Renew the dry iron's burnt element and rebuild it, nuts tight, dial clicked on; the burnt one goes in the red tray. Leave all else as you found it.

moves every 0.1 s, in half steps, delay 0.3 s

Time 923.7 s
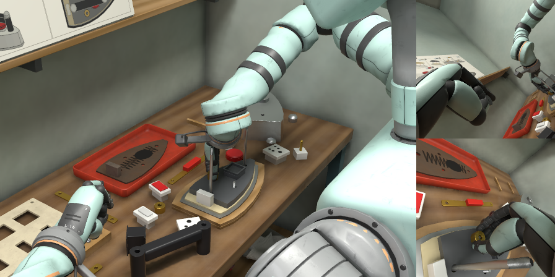C529 R507654489500600500500500600016t512524605i520552606m505552606e558577508 L467624418518553583489585449000t518463567i515461604m505463562e466610300

R503498501500610500500t502514496i499494498m500496498
R503500501502614499500t502515495
R504500500502614499500t504516494i498493497m499494497e485548495
R503500501500614500500m500493497
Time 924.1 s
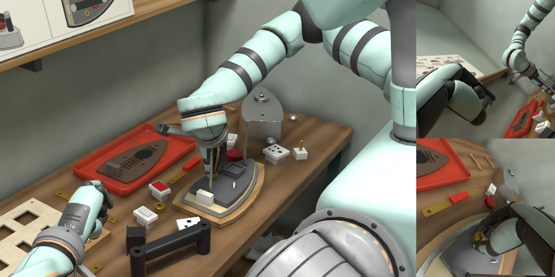C529 R507654489499600499557501582014t511525605i520551605m505553605e551582504 L467624418518553583489585449000t518463567i515461604m505463562e466610300

R503500501500612500500t504515495
R503498501500612500500
R503498501500612500500e538574519
R503498501500610500500
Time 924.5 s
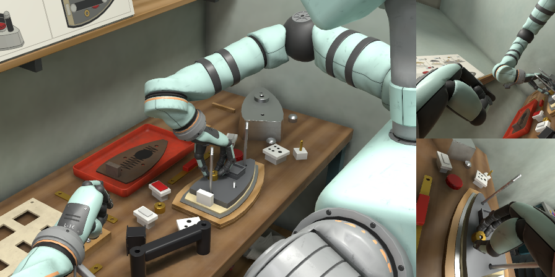C529 R507654489500600500600500510014t511527604i520552605m505553604e551592505 L467624418518553583489585449000t518463567i515461604m505463562e466610300

R503498501500612500500
R502498499501612502500
R502498499501612502500e570600494
R502498499500612500500t501514495i498491497
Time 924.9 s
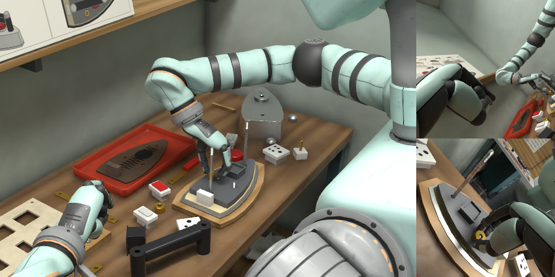C529 R507654489501600500573499432014t513527604i520553605m505553605e561609509 L467624418518553583489585449000t518463567i515461604m505463562e466610300

R502498499500612500500
R502498499500606500500
R501498502498566501500e532558475
R501498502499522503500
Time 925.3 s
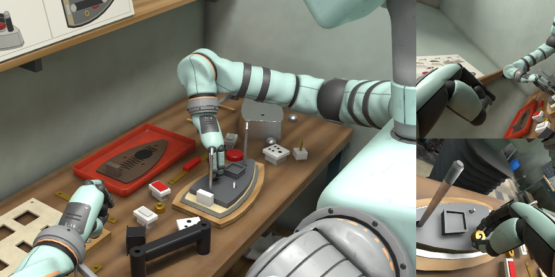C529 R507654489500600500486500401014t513526604i520553605m505553604e576630506 L467624418518553583489585449000t518463567i515461604m505463562e466610300

hold
R500498500502500499500
hold
hold
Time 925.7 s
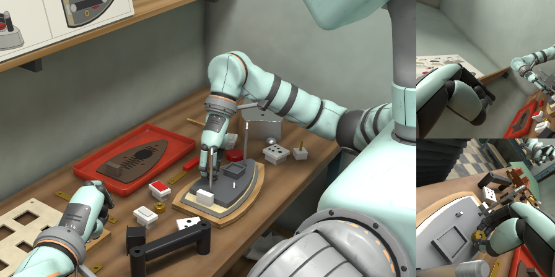C529 R507654489499600499458499409014t512527604i520553605m505553605e581638503 L467624418518553583489585449000t518463567i515461604m505463562e466610300

R500496500500482500500t501510497i499493498m500494498
R500492500500462500500t500503499i500498499m500498499
R500488500501434502500t500499500i500501500m500501500
R502486499501410502500t499499500i500501500m500502500
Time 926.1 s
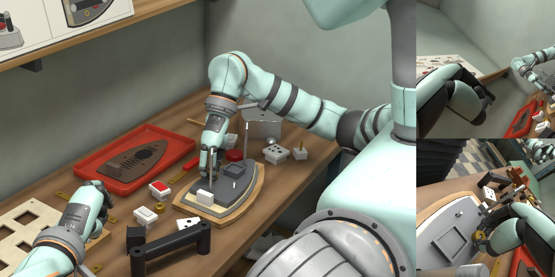C529 R507654489500600499459499409014t513527604i520553605m505553605e580636504 L467624418518553583489585449000t518463567i515461604m505463562e466610300

R502488499503398501500t499498500i499502500m500502500
R502492499502396499500t499498500m500502500
R502494499500398500500t500497500i500502500m500501500
R502496499500398500500i500502500m500501500
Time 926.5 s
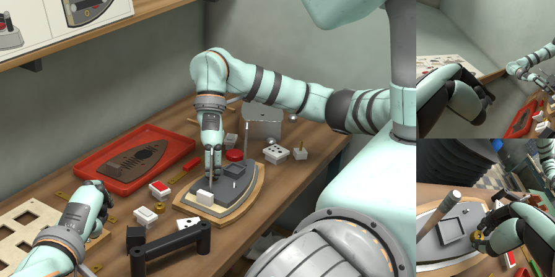C529 R507653489500600500513500401016t513526604i521554605m505555605e570620509 L467624419518553583489585449000t518463567i515461604m505463562e466610300

R502496499501398502500t500498500e442426482
R502496499501398502500
R503504498500398500500
R504510500500404500500
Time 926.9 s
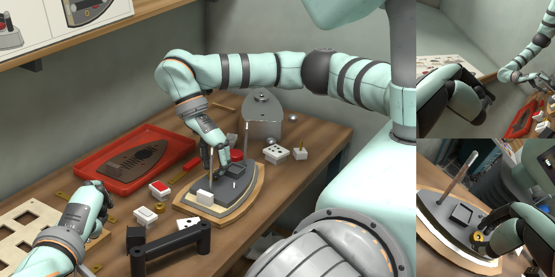C529 R507652489500600500579500438021t513523604i520557605m505556605e557601508 L467624418518553583489585449000t518463567i515461604m505463562e466610300

R503506501500440500500
hold
hold
R504498502500500500500
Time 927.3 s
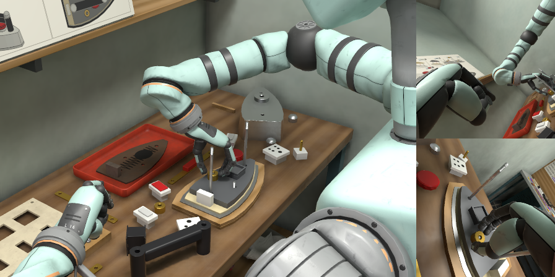C529 R507654489500600500600500505022t513522604i520556605m505556605e550590505 L467624418518553583489585449000t518463567i515461604m505463562e466610300

R503498501
Rt500502500i500499500m500498500
R504498500501502502500t500504500i500496500m500496500
R504498500501504502500
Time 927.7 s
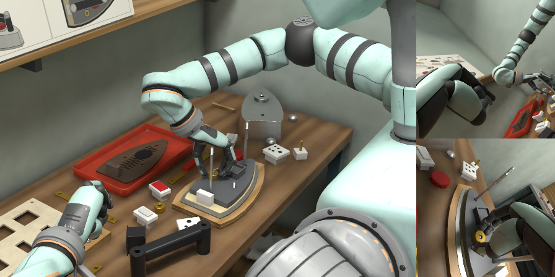C529 R507654489500600500600500509021t513522604i520556605m505556605e550590504 L467624418518553583489585449000t518463567i515461604m505463562e466610300

R504498500500508500500t500499500i500496500m500496500
R503498501500514500500t500502500i500500499m500499500
R502498499498526501500t501509498i500498499m500498499
R502498499498544501500t501515496i499495498m500495497
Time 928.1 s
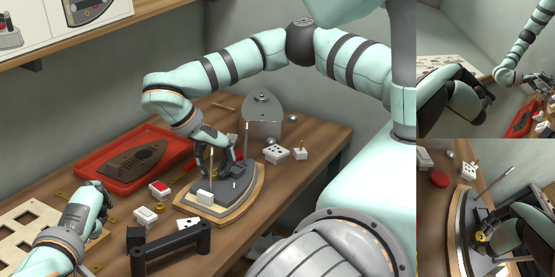C529 R507654489500600500600500507017t513524604i520553605m505554605e550591505 L467624418518553583489585449000t518463567i515461604m505463562e466610300

R502498499500568500500t501515495i499493498m499493497e518546510
R504498500500586500500i499492498m499492497
R504498500500594500500t502513496m499491497
R503498498500598500500m500492497
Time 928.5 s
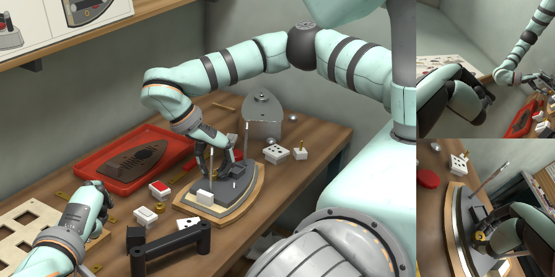C529 R507654489500600500598500480015t512526604i520553605m506554605e553597506 L467624418518553583489585449000t518463567i515461604m505463562e466610300

R502498499498598501500t504513496e555584505
R502498499498598501500t505514496i498494498
R502498499500598500500
R502498499500598500500e558586483
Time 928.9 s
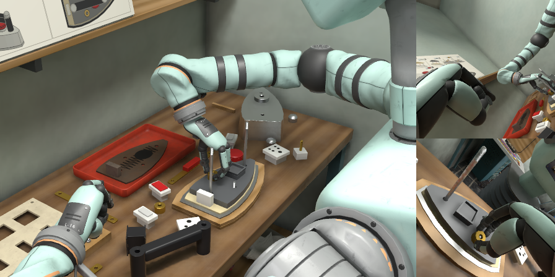C529 R507654489500600500553500415013t510526604i521551605m505553605e564612509 L467624419518553583489585449000t518463567i515461604m505463562e466610300

R499498498500596500500t508513496
R502498499500590500500
R503498501498558501500t511513496i498492497
hold
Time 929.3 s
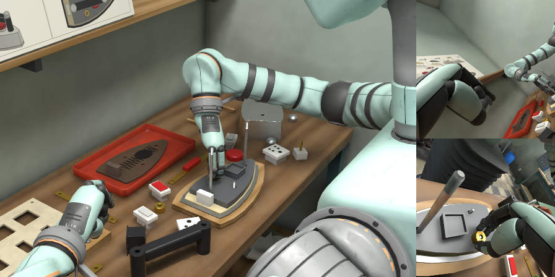C529 R507654489500600500492500400013t507527603i521552605m505553605e577631506 L467624418518553583489585449000t518463567i515461604m505463562e466610300

R504498500500504500500
Rt514512497i497490497m500495498
hold
Rt511509498i498492498m500497499
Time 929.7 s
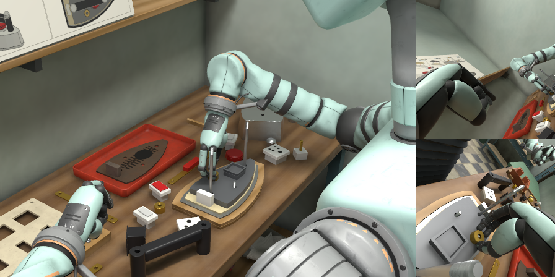C529 R507654489499600499458499409011t506529603i521553605m505551604e581636503 L467624418518553583489585449000t518463567i515461604m505463562e466610300

Rt503503499i500497499m500499500
R506500498t499499500i501500500m500501500
Rt499498500i501501500m500502500
Rt500498500i500501500m500502500
Rt501497500i500502500m500503500
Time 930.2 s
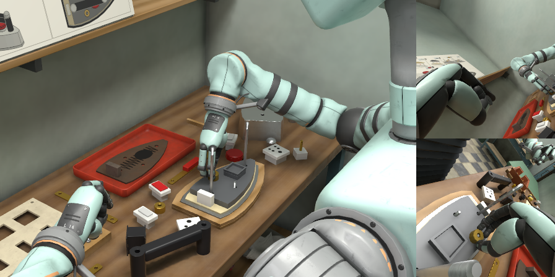C529 R507654489500600499457499410012t506528603i521554606m505551604e582636503 L467624418518553583489585449000t518463567i515461604m505463562e466610300

Rt502493500i500505499m500506500
Rt504491501i499507499m500509500
Rt505493501i499505500m500508501
Rm500504501
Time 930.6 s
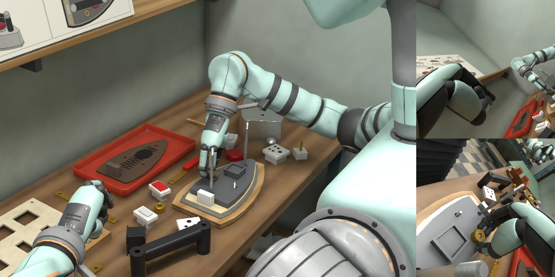C529 R507654489500600499457499410019t506525603i521557605m505555604e582637503 L467624418518553583489585449000t518463567i515461604m505463562e466610300

R502492499t503498501
R502474499
R502450499500498500500e484482508
R501422497500496500500
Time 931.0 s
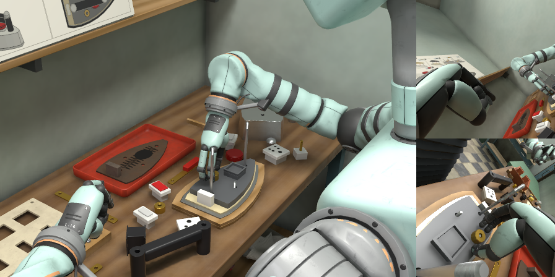C529 R507654489500600500458500409032t511518604i520562605m505562605e582636504 L467624418518553583489585449000t518463567i515461604m505463562e466610300

R496398493500492500500t501500500
R488390489500482500500
R480398484500470500500
R471432476500452500500
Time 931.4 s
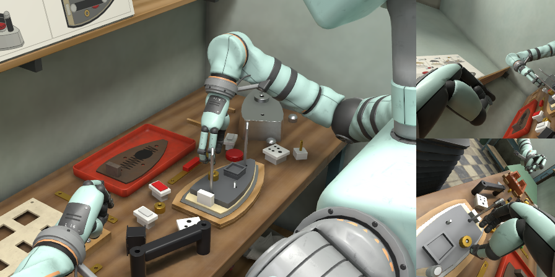C529 R507638489500600500461500408032t512517605i520562605m505562605e577628507 L467624419518553583489585449000t518463567i515461604m505463562e466610300

R459468469500436500500
R446494459500416500500e407422476
R437506452501402502500e391412455
R440512453499408503500
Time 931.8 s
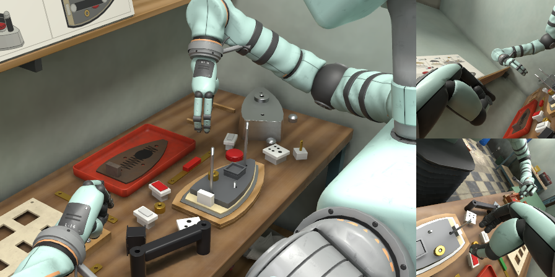C529 R500623484500600500495500400032t513517605i520562605m505562605e563611509 L467624418518553583489585449000t518463567i515461604m505463562e466610300

R448522459499420503500
R462552470501438502500
R474582478502454503500
R485602488502470503500
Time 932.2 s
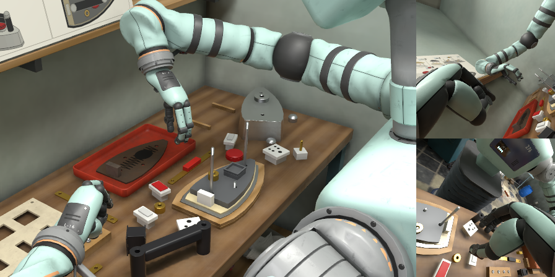C529 R486627474501600499559499419032t513517605i520562605m505562605e541593498 L467624418518553583489585449000t518463567i515461604m505463562e466610300

R493606493501484502500
R500586496
R503558498499498503500
R503528498
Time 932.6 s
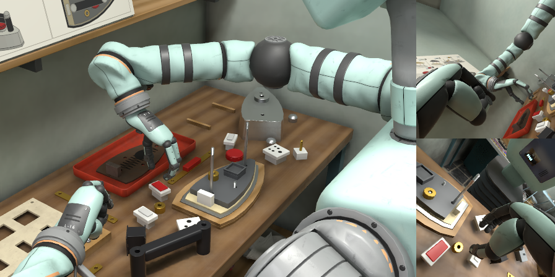C529 R482648471501600500577499436032t513517605i520562605m505562605e533599489 L467624418518553583489585449000t518463567i515461604m505463562e466610300

hold
hold
hold
R504514502
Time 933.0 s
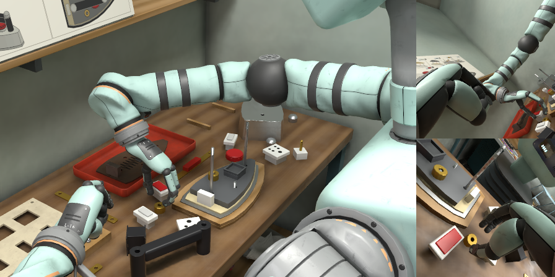C529 R482656471500600500578500437032t513517605i520562605m505562605e533603488 L467624418518553583489585449000t518463567i515461604m505463562e466610300

R504530502
R504534500
R504528500
R504514500
hold
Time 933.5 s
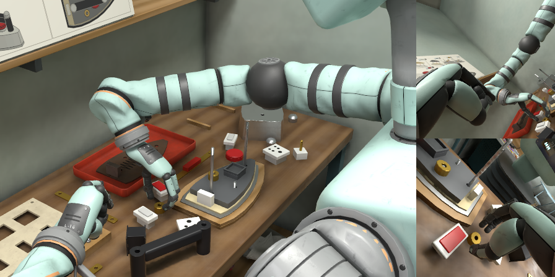C529 R482661471500600499578500437032t513517605i520562605m505562605e533606486 L467624418518553583489585449000t518463567i515461604m505463562e466610300

hold
hold
R504498502t500506500i500494500m500494500
R504492502t500511500i500489500m500489500
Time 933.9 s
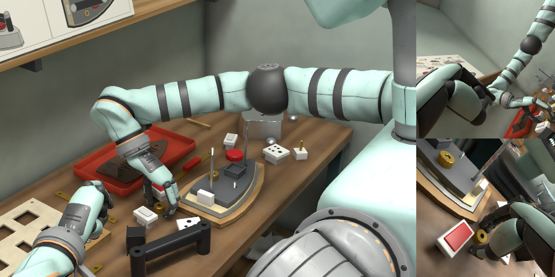C529 R482663471500600500577500437032t513517605i520561605m505562605e533607486 L467624418518553583489585449000t518463567i515461604m505463562e466610300

R504490502t500505499i500498499m500498499
Rt501511497i499495498m500495498
Rt501516495i499493498m500493497
hold
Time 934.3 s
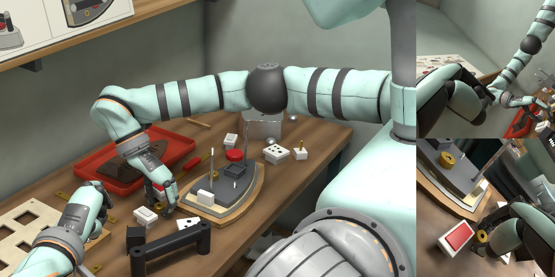C529 R482662471500600500578500437018t513524605i520554605m505554605e533607487 L467624418518553583489585449000t518463567i515461604m505463562e466610300

hold
Rt501508498i499495499m499496499
hold
R503494501
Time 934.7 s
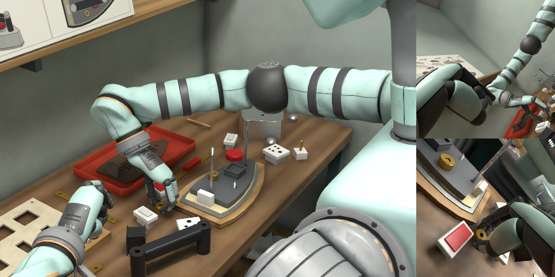C529 R482662471500600500578500437014t513527604i520554605m506554604e533606487 L467624418518553583489585449000t518463567i515461604m505463562e466610300

R504476500502498499500
R504454500
R507426500500490500500e498462508
R510402501498478501500
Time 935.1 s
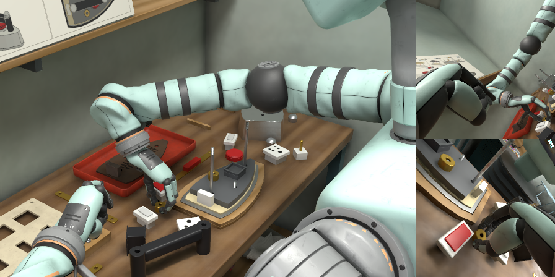C529 R482660471500600500578500437015t513527604i520555605m505553605e533605487 L467624418518553583489585449000t518463567i515461604m505463562e466610300

R518390503500454500500i499494498
R527390505500430500500t501511497i499493498m500496498e494368483
R533406508500410500500t501512496i499492498m500495498e500364474
R538426512502398499500t501513496
